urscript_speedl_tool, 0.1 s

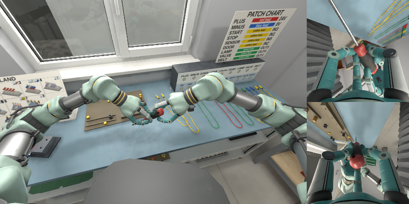R 19 412 324, -72 69 5, -23 -17 -96, 27, tips 0 -22 146, 17 10 146, -20 10 146. L -21 444 320, 67 74 -6, 9 0 100, 18, tips 0 28 146, 11 -8 144, -5 -8 146. Base. Head 5 46. Camera 1393, 0 72 69, 100 0 0

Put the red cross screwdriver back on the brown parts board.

speedl(in_tool([0.000, 0.000, 0.000, 0.00, 0.00, 0.00]), a=5) # right
rq_move(199) # right
set_thumb([0.000, -0.009, 0.002]) # right
set_index([0.014, 0.002, 0.001]) # right
set_middle([-0.018, 0.004, 0.004]) # right
speedl(in_tool([0.000, 0.000, 0.000, 0.00, 0.00, 0.00]), a=5) # left
rq_move(250) # left
set_thumb([0.000, 0.000, 0.000]) # left
set_index([0.000, 0.000, 0.000]) # left
set_middle([0.000, 0.000, 0.000]) # left
set_base([0.000, 0.000, 0.00])
set_head([0.00, 0.00])
